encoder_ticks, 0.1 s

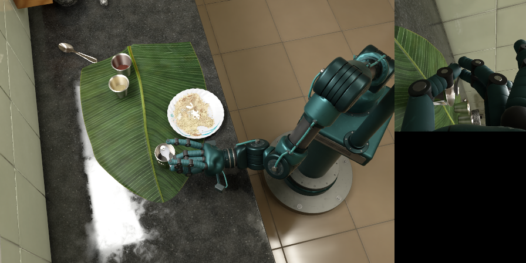R joints -78 44 110 58 -43 61, 393 653 1008, 77 64 -4, 16 -13 98, 0, tips 0 -9 143, 35 77 146, 12 5 146, -12 5 146, -35 78 145. Camera 123 1014 2195, 21 -37 -90, -85 -52 2
1166,2548,3294,2705,1555,2738,0,0,-9,143,35,77,146,12,5,146,-12,5,146,-35,78,145

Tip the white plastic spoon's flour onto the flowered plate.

1161,2547,3301,2730,1562,2729,0,0,11,133,35,77,146,12,-14,135,-12,-12,136,-35,78,145
